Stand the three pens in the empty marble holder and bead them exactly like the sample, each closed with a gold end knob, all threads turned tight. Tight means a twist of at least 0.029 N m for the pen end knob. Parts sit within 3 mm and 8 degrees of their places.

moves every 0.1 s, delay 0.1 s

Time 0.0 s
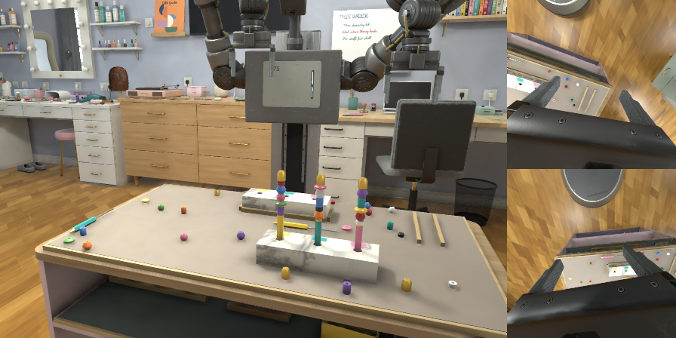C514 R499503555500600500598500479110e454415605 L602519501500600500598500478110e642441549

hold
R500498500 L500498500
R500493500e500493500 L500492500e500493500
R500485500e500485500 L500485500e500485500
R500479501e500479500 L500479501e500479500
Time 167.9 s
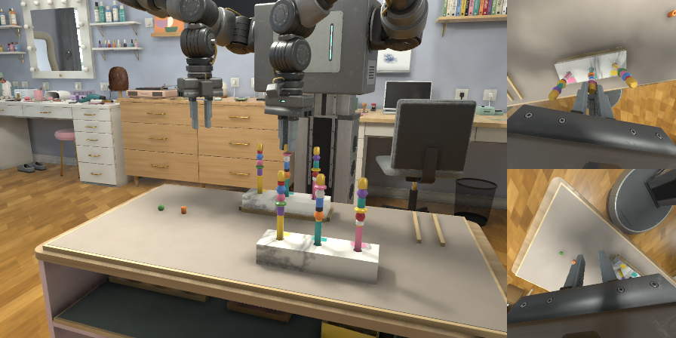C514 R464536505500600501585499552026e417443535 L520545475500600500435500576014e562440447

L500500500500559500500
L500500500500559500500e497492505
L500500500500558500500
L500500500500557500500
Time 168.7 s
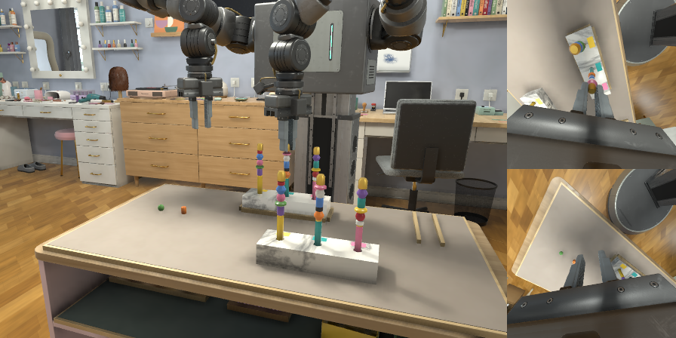C514 R464536505500600501585499552026e417443535 L520545475500600500585500552014e560434451

L500500500500535500500
hold
hold
hold
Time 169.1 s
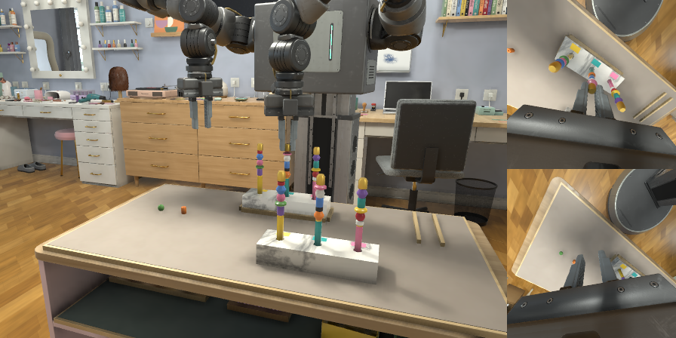C514 R464536505500600501585499552026e417443535 L520545475500600500600500503014e559433452

L500500500500500501510
L500500500500496500500
L500500500500476500500
L500500500500454500500
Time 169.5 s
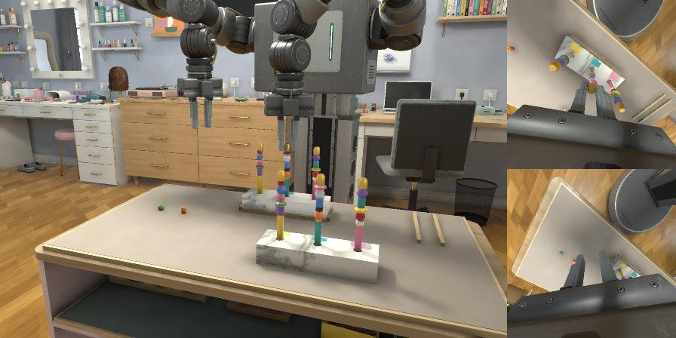C514 R464536505500600501585499552026e417443535 L520545475500600500600500510024e559433452

L501500500500444500500e503505496
L501500500500443500500
L500500501500442500500
L500500500500441500500e503506496
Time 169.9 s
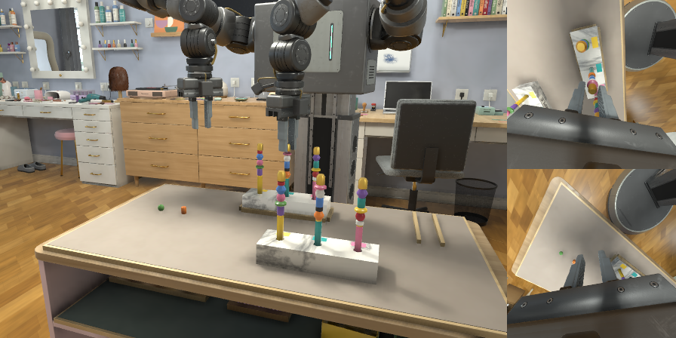C514 R464536505500600501585499552026e417443535 L520545475500600500562500579024e560435450

L500500500500441501500
L500500500500442500500
L500500500500441500500
L500500500500442500500e501504498
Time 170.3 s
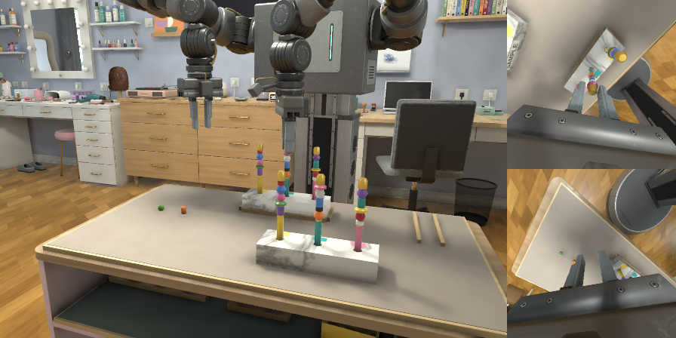C514 R464536505500600501585499552026e417443535 L520545475500600501480499598024e562439448

L500500500500442500500
L500499500500441500500
L500499500500442500500
L501500500500442500500e501505498
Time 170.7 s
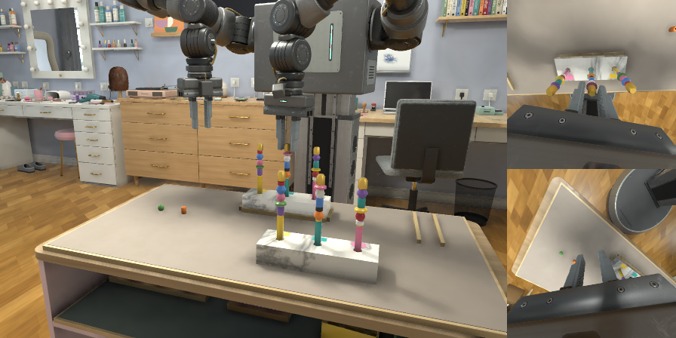C514 R464536505500600501585499552026e417443535 L520545475499600500412499548024e563441447

L500500500500442500500
L500500501500442500500
L500500501500442500500e501507497
L501500500500442500500
